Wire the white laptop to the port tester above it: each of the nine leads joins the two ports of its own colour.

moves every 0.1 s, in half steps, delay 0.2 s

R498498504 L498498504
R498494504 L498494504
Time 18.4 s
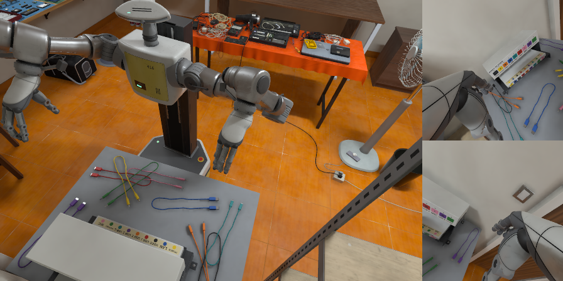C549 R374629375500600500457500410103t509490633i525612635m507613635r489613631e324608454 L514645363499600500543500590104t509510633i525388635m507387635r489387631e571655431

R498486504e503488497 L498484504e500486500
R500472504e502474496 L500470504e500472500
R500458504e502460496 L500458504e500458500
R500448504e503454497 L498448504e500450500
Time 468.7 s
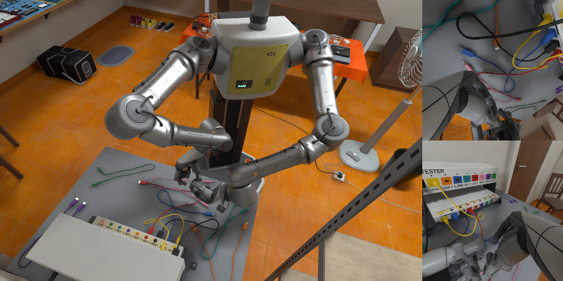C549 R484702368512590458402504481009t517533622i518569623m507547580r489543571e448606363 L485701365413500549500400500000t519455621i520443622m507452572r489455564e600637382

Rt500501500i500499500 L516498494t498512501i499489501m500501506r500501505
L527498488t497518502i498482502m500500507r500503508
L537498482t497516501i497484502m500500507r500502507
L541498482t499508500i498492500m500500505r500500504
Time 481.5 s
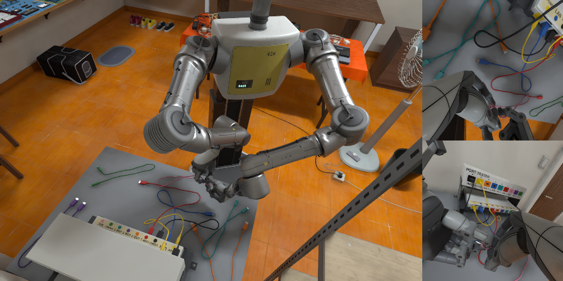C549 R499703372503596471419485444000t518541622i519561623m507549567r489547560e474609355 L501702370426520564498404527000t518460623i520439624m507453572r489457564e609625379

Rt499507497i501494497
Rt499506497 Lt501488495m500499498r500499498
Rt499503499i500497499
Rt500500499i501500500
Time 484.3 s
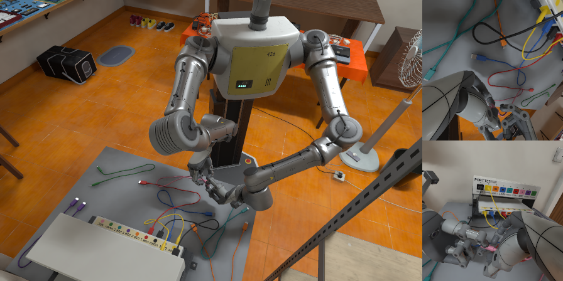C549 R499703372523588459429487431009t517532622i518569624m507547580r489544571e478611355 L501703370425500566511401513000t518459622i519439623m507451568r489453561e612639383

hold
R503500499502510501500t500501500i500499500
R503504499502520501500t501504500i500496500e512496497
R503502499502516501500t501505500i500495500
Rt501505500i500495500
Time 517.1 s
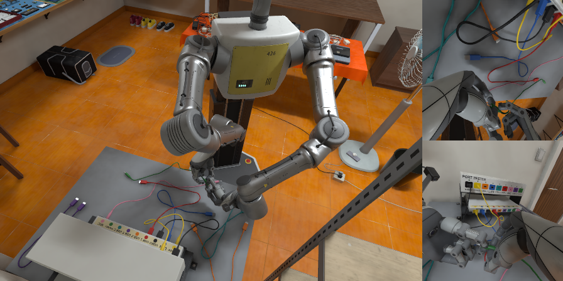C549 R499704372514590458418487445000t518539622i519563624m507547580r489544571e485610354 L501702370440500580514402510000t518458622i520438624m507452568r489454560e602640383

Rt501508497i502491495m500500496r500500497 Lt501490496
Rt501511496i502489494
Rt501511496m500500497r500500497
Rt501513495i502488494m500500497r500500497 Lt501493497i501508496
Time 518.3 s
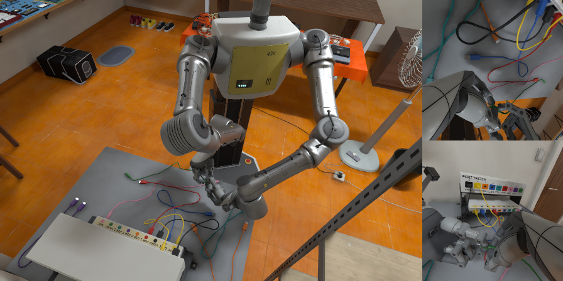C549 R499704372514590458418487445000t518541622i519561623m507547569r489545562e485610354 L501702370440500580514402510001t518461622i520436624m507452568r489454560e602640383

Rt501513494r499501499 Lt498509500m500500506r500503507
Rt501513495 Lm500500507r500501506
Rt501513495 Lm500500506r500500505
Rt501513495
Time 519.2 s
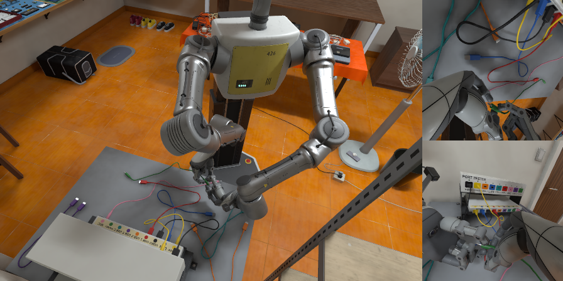C549 R499704372514590458418487445000t518541622i519561623m507548568r488546560e485610354 L501702370440500580514402510017t516472622i518426623m507453580r489456571e602640383

R501496503t501513495 L527498470
R501484503t501513495 L528498467
R501470503t501513495 L527496470498502499500e487494500
R492458498500504500500t501513495 L528484473491506500500e492480494
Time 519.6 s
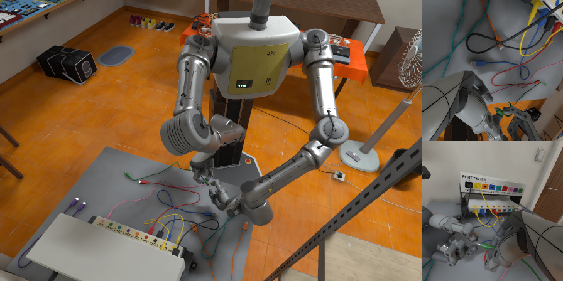C549 R499703372514590458418487445000t518541622i519561623m507548568r488546560e485610354 L505702365440500580514401510017t516473622i518426623m507453580r489456571e601641383

R477452494500510500500t501513495 L535466472480514500500
R440466481502524496500t501513495 L551438466467524500500
R404486469502536495500t500513495 L566416462456532500500
R381500461503544493500t500513495 L573394465449536501500
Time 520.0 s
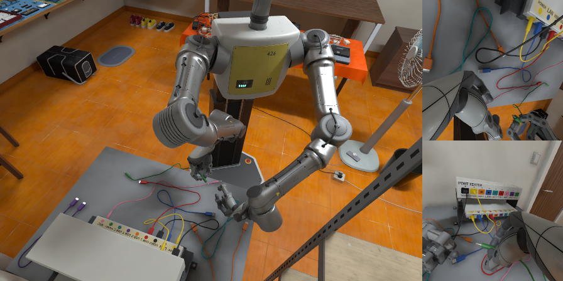C549 R496695371512590458415487449000t518541622i519561623m507548568r488546560e481602354 L512698358445508583514403518017t516472622i518426623m507453580r489456571e601637382

R377504461503546493500t500514495 L574382479445540501500e570388490
R377504461502546492500t500514495e347466575 L572374496445540501500e577378500
R379504462499546493500t500514494e339490591 L568372514445540501500
R377504461499546493500t500514494e350508603 L562370528445540501500
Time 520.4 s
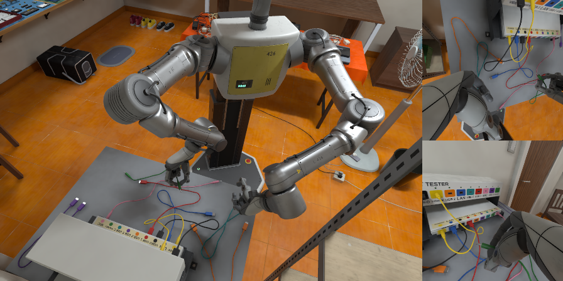C549 R471696362504590457403493477000t518541622i519561623m507548568r488546560e453590363 L527678352468540586524416548017t516472622i518426623m507453580r489456571e614617379

R375504460499546493500t500513494e384504594 L555368538445542499500
R373504460499546493500t500513495 L554370545445548499500
R378506459496544494500t500513495 L553370547445554499500
R387512459496542494500t500513495 L554372549444560498500
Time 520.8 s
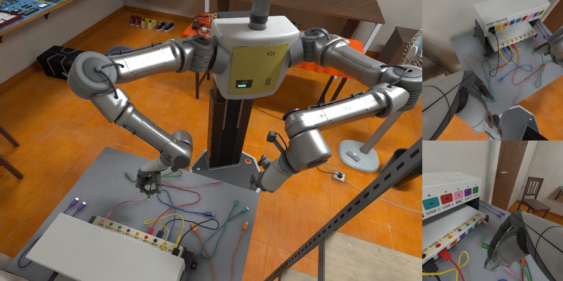C549 R445697353495590458401499510000t518541622i519561623m507548568r488546560e424589382 L541653357491572569541440569017t516473622i518426623m507453580r489456571e632591384

R402520464495536496500t500513495 L554372551442566498500
R438534478497522497500t500513495 L554374551440568497500e561434563
R474546490498510499500t500513495 L554376551441568495500e564440571
R495552496t500513494 L556376554441568495500
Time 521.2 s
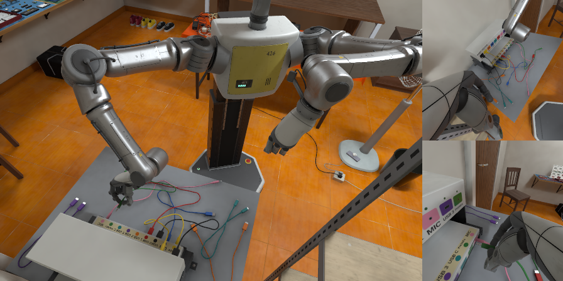C549 R422701345487590458407503537000t518541622i519561623m507548568r488546560e414590392 L552627365514594530570469564017t516473622i518426623m507453580r489456571e646573395

R502550496t500513494 L559378553443568496500
R501544498t500513495 L557386548444564497500
R501536498t500513495e518524475 L553398544449558496500
R500522500t500513495 L540422534461544498500
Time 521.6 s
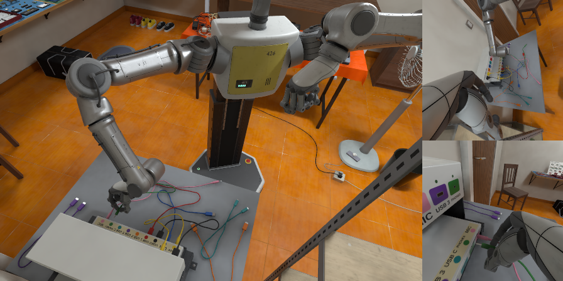C549 R420712344486590459408504540000t518541622i519561623m507548568r488546560e417596388 L564602373519596479594489533017t516473622i518426623m507453580r489456571e661563412

Rt500513495 L528450521477528498500
Rt501514495 L513476510490514498500
Rt501514495
Rt501514494
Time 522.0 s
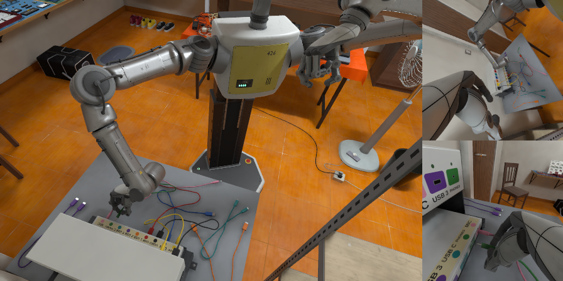C549 R420716343486590458408504539000t518541622i519561623m507548568r488546560e419600385 L571588378511586450599492508017t516473622i518426623m507453580r489456571e672562425

Rt501514494 L501498503502500501500
Rt501514494 L503498503
Rt501514495
Rt501514495
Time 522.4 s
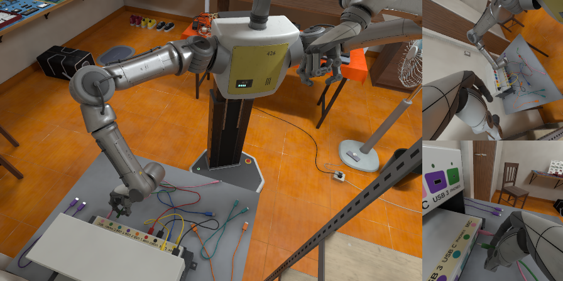C549 R420716343486590459408504539000t518541622i519561623m507548568r488546560e419600385 L571587378511586450599492507017t516473622i518426623m507453580r489456571e672562425

Rt501514494
R502498501t501515494i503485492
R503496497497496501500t501515494
R504496495t501515494
R502496496t501515494
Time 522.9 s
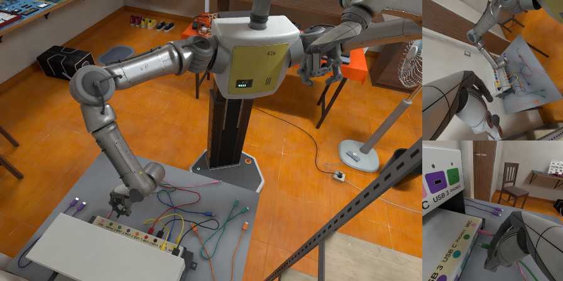C549 R420716343486590458408504539000t518541622i519561624m507548568r488546560e419600385 L571587378511586451599492507017t516473622i518426623m507453580r489456571e672563425

R499498497t501515494
R499498497t501515494
R499498497t501515494
Rt501515494
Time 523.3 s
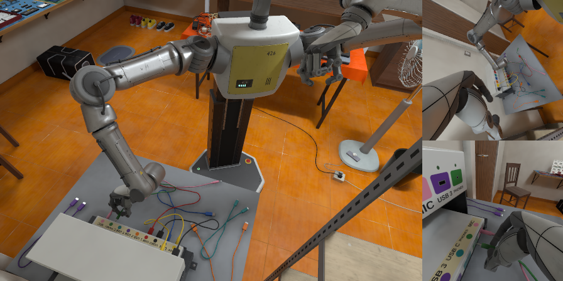C549 R420716342486589457407504538000t518541622i519561624m507548568r488546560e419600384 L571587378511586451599492507017t516473622i518426623m507453580r489456571e672563425

Rt501515494
Rt501515494
Rt501515494
R502496501t502518492i504482490
R501496498t502518492
Rt502518492i504481489
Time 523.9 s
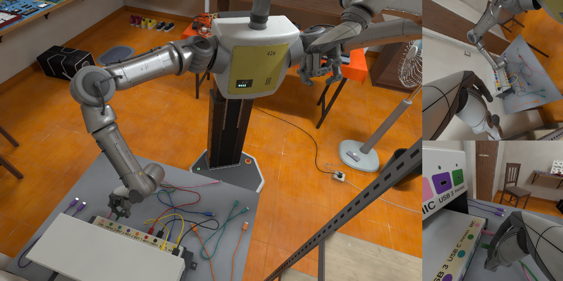C549 R420716341486589457407504538000t518541622i519561624m507548568r488546560e419600384 L571587378511586451599492507017t516473622i518426623m507453580r489456571e672563425

R499498497t502518492
R499498497t502518492
Rt502518492
Rt502518492
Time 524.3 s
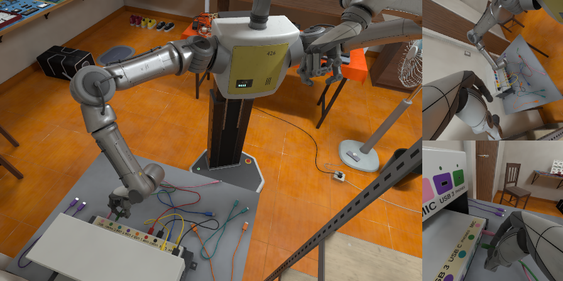C549 R419716341486589457407504538000t518541622i519561623m507548568r488546560e419600384 L571587378511586451599492507017t516473622i518426623m507453580r489456571e672563425

Rt502518492
Rt502518492
R501498498t503526487i506475483
R501498494t503529485i506472480
R500498491t503529485
R498498490t503528485
R498498490t503528485i506472480
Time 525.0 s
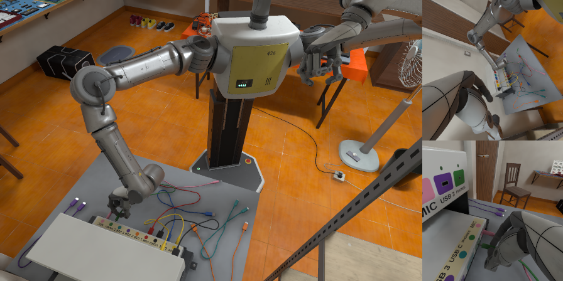C549 R419716341486589457407504538000t518542621i519561623m507548568r488546560e419600384 L571587378511586451599492507017t516473622i518426623m507453580r489456571e672563425

R499498488t503528485
R497498488t503528486
R496498485t503528486
Rt503528485
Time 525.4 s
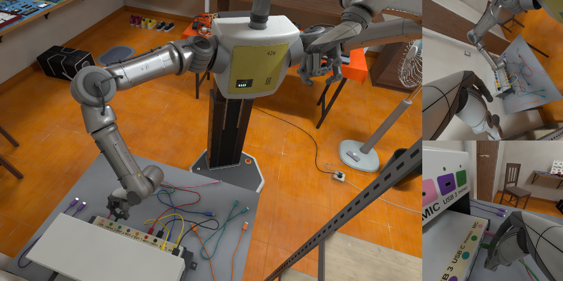C549 R419716339486589457408504538000t518542621i519561623m507548568r488546560e420600384 L571587378511586451599492507017t516473622i518426623m507453580r489456571e672563425

R498500486t503529485
R498500490t503529485
R500500496t503528485
R499500497t503528485
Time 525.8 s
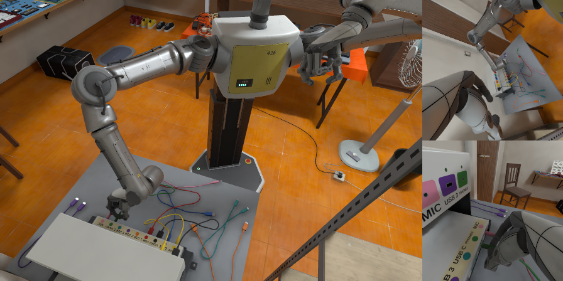C549 R419716339486589458408504538000t518542621i519561623m507548568r488546560e420600384 L571587378510586451599492507017t516473622i518426623m507453580r489456571e672563425

Rt503528485
Rt503528485
Rt503528485
Rt503528485
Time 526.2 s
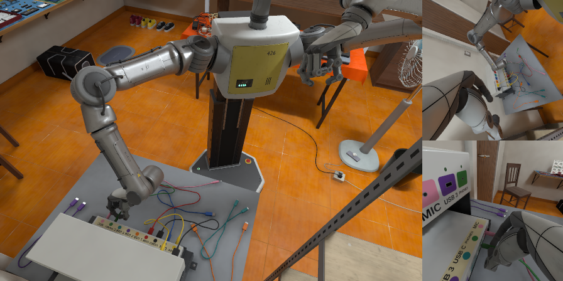C549 R419716339486589457408504538000t518542621i519561623m507548568r488546560e420600384 L571587378511586451599492507017t516473622i518426623m507453580r489456571e672563425

R499500493t503528485
R498502490t503528485
R498502486t503528485
R495502482t503528486
R495502482t503528486
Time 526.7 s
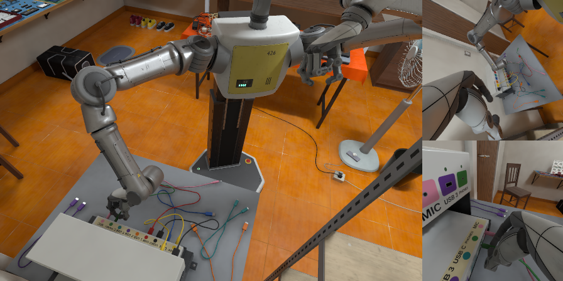C549 R419716339486589457408504538000t518542621i519561623m507548568r488546560e420600384 L571587378511586451599492507017t516473622i518426623m507453580r489456571e672563425

Rt503528485
R499500493t503528485
R500498500t503528485
R501496503t503528485
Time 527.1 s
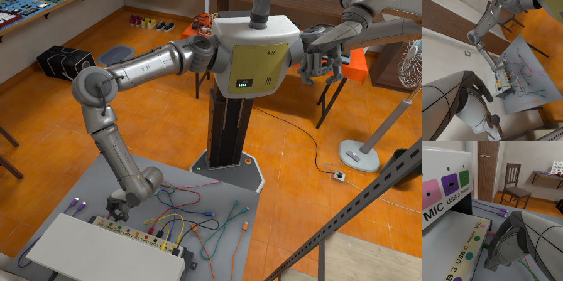C549 R419716338486589458408503538000t518542621i519561623m507548568r488546560e420601383 L571587378510586451599492507017t516473622i518426623m507453580r489456571e672563425

Rt503528485
Rt503528485
R502498501t503528485
Rt503528485
